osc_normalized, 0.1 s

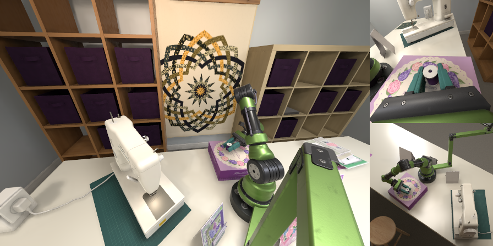R 187 -183 108, 48 77 -42, 85 -53 0, 32. Camera 36 428 575, 54 -70 -47, -79 -61 0

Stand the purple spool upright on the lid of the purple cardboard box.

[0.000, 0.000, -0.013, 0.000, 0.000, 0.000, 0.43]
